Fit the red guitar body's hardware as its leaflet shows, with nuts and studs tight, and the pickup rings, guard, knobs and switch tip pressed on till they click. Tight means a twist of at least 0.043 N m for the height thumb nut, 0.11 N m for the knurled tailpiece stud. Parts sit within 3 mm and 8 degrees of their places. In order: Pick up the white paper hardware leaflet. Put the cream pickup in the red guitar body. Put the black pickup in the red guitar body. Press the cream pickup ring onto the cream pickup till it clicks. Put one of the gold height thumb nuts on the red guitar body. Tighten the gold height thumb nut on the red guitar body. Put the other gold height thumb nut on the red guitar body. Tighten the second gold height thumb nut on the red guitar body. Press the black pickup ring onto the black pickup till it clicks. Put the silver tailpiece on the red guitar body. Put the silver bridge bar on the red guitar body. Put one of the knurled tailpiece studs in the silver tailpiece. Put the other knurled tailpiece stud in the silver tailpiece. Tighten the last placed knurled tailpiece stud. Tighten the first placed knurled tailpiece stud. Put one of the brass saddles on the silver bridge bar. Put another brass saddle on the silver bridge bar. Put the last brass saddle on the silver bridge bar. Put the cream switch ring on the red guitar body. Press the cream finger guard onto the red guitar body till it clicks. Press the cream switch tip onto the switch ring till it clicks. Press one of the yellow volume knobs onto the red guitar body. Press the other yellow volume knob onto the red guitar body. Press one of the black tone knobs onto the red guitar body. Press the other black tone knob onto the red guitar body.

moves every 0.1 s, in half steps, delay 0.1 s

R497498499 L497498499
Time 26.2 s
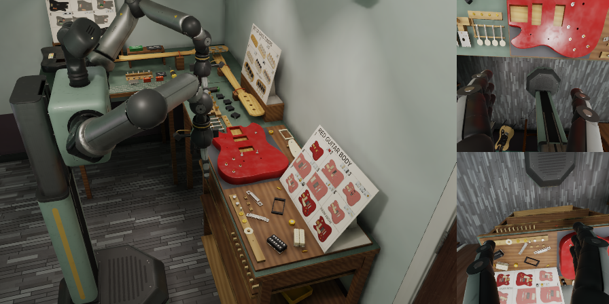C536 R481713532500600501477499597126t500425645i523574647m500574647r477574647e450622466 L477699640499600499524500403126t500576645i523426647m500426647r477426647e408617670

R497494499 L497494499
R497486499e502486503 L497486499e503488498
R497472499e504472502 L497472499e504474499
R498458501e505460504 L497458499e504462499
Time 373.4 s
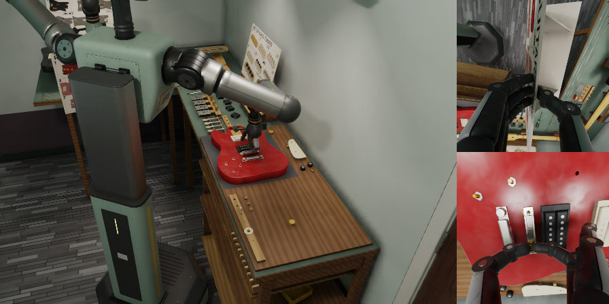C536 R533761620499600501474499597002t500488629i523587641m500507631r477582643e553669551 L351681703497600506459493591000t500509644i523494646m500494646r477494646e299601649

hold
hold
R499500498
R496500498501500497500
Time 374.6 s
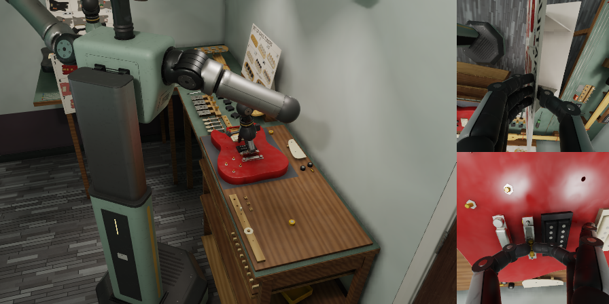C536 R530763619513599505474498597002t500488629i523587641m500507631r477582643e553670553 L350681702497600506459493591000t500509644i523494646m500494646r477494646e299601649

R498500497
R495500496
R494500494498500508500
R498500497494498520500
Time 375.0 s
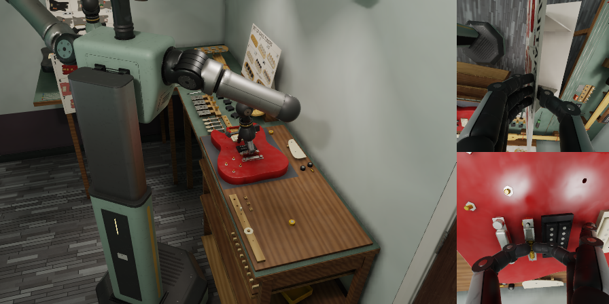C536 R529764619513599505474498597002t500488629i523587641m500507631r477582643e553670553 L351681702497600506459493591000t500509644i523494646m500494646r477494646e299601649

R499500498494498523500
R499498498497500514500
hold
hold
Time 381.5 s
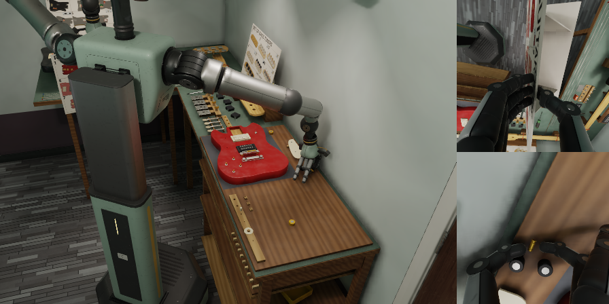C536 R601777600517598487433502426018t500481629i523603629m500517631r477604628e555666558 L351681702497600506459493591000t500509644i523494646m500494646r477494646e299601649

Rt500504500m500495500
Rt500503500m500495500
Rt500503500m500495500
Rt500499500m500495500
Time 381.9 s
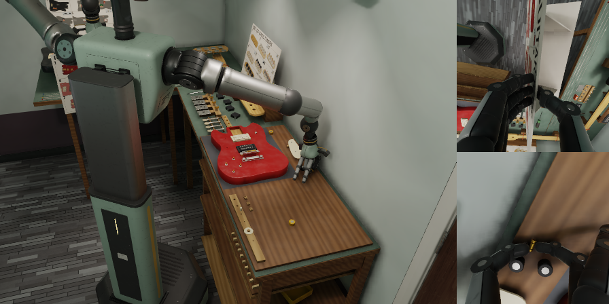C536 R601777601517598487433502426007t500486629i523603629m500510631r477604627e555666558 L351681702497600506459493591000t500509644i523494646m500494646r477494646e299601649

Rt500500499m500499499
Rt500502498i500498502m500497497r500497503
Ri500494505m500496497r500493506
Rt500503499i500494505m500496498r500492507
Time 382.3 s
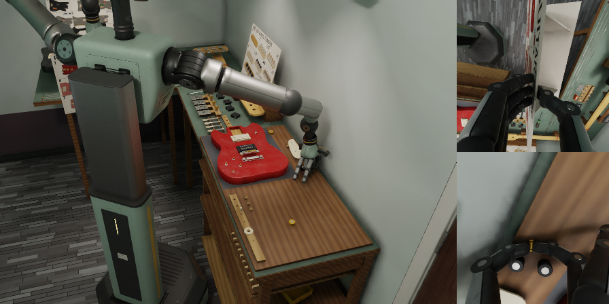C536 R601777600517598487433502426003t500486628i523602629m500507630r477604627e555666558 L351681702497600506459493591000t500509644i523494646m500494646r477494646e299601649

Ri500494505
R497504495t500503499i500494505m500496498r500494505
R495502489i500494505
R493502483i500496503r500494505
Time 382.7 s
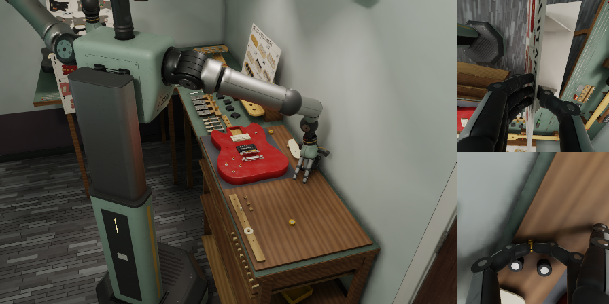C536 R601777600517598486433501426002t500487628i523595635m500507630r477603629e555666558 L350681702497600506459493591000t500509644i523494646m500494646r477494646e299601649

R494504476m500495498r500494505
R492504474
R491504472
R493506478
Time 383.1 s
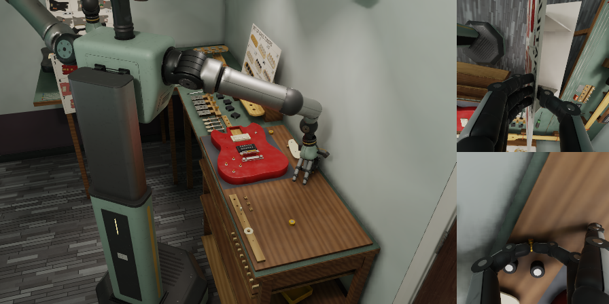C536 R599777597517598487432501426002t500487629i523592638m500507630r477601630e555664555 L350681702497600506459493591000t500509644i523494646m500494646r477494646e299601649

R495506482t500504498r500494505
R498506487
R499506491
hold
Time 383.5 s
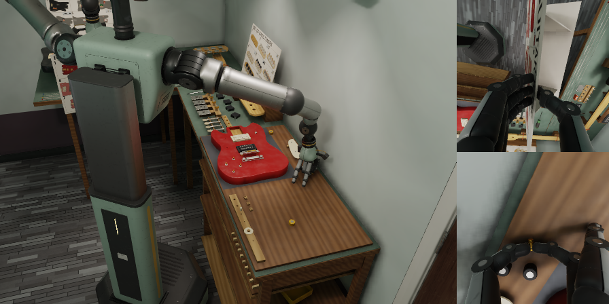C536 R598777594517598487432501426002t500487629i523591638m500507630r477600631e555663552 L350681702497600506459493591000t500509644i523494646m500494646r477494646e299601649

hold
R501500497500500500500
Rr500494505
Rr500494505
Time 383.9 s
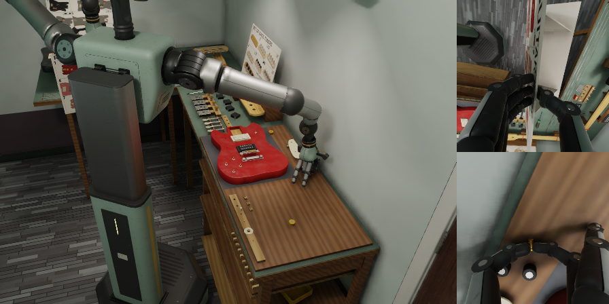C536 R598777594516598486432501427002t500487629i523591638m500507631r477600632e555663553 L350681702497600506459493591000t500509644i523494646m500494646r477494646e299601649

hold
hold
R499498498500500500500r500492506
hold
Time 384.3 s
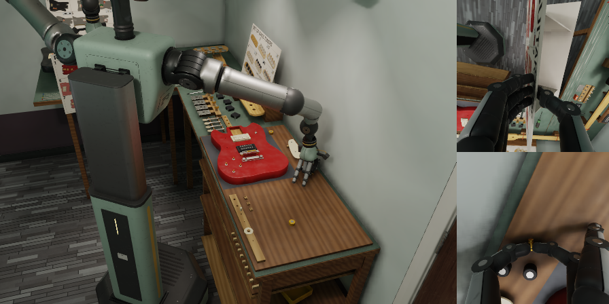C536 R598776594515598486432500427002t500487629i523591638m500507631r477598633e555663553 L351681702497600506459493591000t500509644i523494646m500494646r477494646e299601649

hold
hold
hold
Rt500502499m500497498r500497502
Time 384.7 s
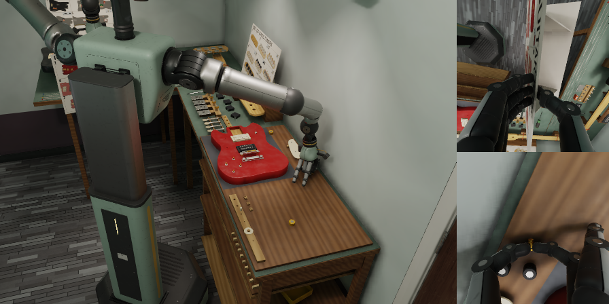C536 R598776594514598485432499427002t500487629i523591638m500507631r477597634e555663554 L351681702497600506459493591000t500509644i523494646m500494646r477494646e299601649

Rt500501500m500499500r500499500
Rt500499500m500501500r500500501
hold
Rt500498500m500502500r500499501
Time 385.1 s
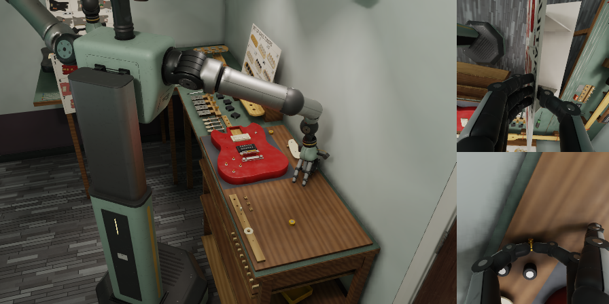C536 R598776594515598485432499427002t500487629i523591638m500507631r477597633e555663554 L351681702497600506459493591000t500509644i523494646m500494646r477494646e299601649

Rt500498500m500502500
Rt500495500m500505500
Rt500493500i500505496m500509500r500500501
Rt500495500i500506495r500502498
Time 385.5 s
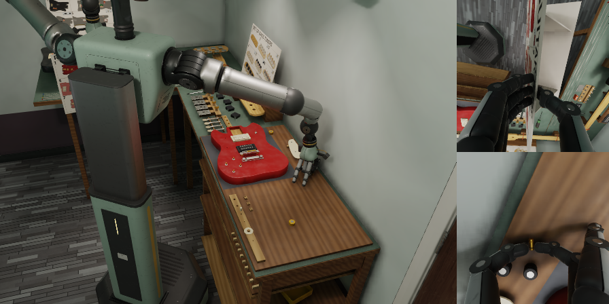C536 R599776594515598485432500427010t500484629i523591638m500511631r477598633e555663553 L351681702497600506459493591000t500509644i523494646m500494646r477494646e299601649

Rt500498500i500509493r500503498
Ri500507494r500501499
Ri500505496r500503497
R498500497501500497500i500503497r500503497
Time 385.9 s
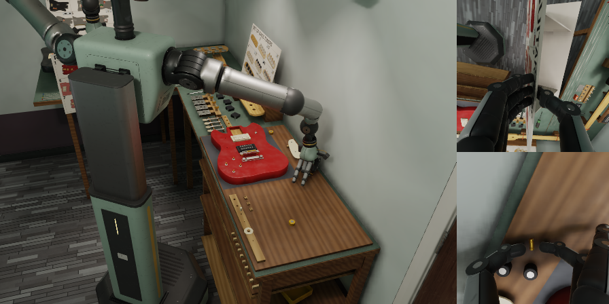C536 R599776594515598486432500427019t500480629i523600631m500517631r477600632e555663553 L351681702497600506459493591000t500509644i523494646m500494646r477494646e299601649

R498500494503498493500
R498494494503496493500
R499484496502498496500i500503497
R499474498505500504500
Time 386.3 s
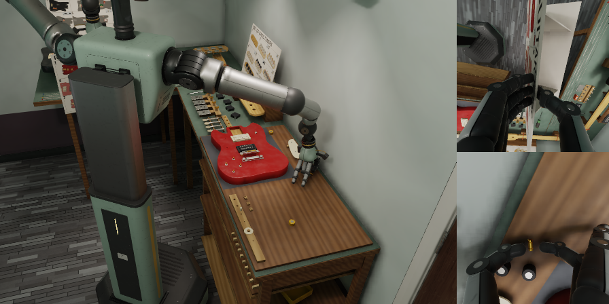C536 R599776594518597487433502426019t500480629i523599632m500517631r477603629e556662551 L351681702497600506459493591000t500509644i523494646m500494646r477494646e299601649

R499462498514498517500i500504496 L499498498
R499464496518498524500
R499480496517498522500i500504496
R501496497511498517500i500504496
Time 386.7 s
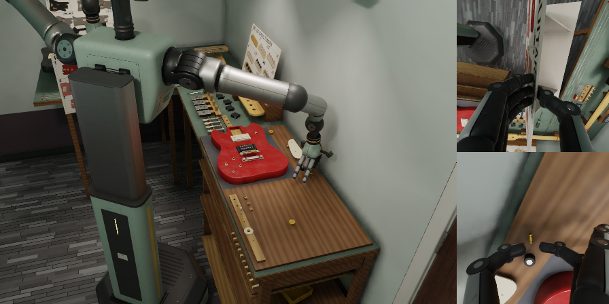C536 R598769594507600496433502425019t500480629i523599632m500517631r477603629e556656547 L351681702497600506459493591000t500509644i523494646m500494646r477494646e299601649

hold
R498498501
hold
hold
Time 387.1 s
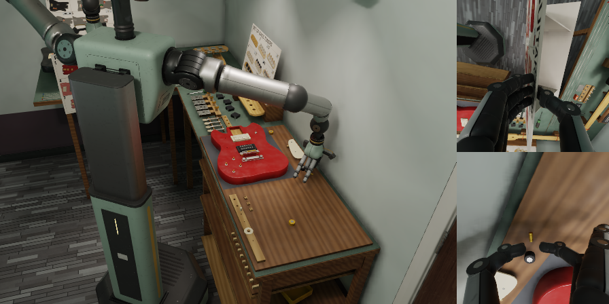C536 R599770594501600500434501425019t500480629i523600632m500517631r477603629e556656547 L351681702497600506459493591000t500509644i523494646m500494646r477494646e299601649

R498498497
hold
R497498495
hold
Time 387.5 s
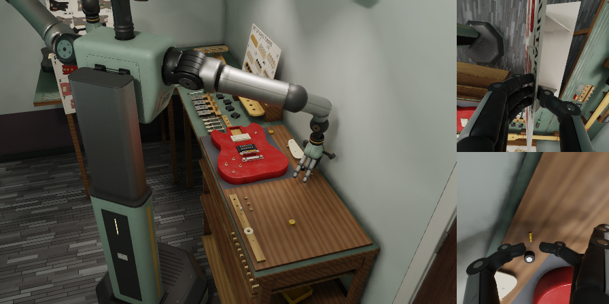C536 R598770594502600500434501425019t500480629i523600632m500517631r477603629e556656547 L351681702497600506459493591000t500509644i523494646m500494646r477494646e299601649

hold
R499498498
hold
hold
